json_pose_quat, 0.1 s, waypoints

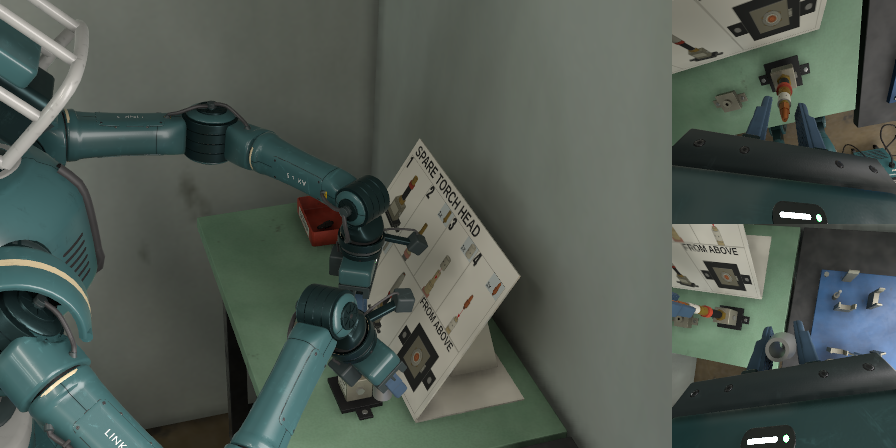R 525 -206 215, 49 20 -85, 38 -92 0, 26. L 540 -3 170, 0 0 -100, -44 -90 0, 32. Base. Camera 147 -1245 1239, 22 79 -57, 97 -26 2
{"right": {"position": [0.525, -0.206, 0.215], "rotation": [0.052, -0.943, -0.188, -0.271], "gripper": 0.026}, "left": {"position": [0.540, -0.003, 0.170], "rotation": [0.002, 0.975, -0.224, -0.001], "gripper": 0.032}, "base": [0.000, 0.000, 0.000]}

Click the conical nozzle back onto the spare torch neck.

{"right": {"position": [0.526, -0.193, 0.217], "gripper": 0.000}, "left": {"position": [0.540, -0.003, 0.180], "rotation": [0.002, 0.975, -0.221, -0.001]}}
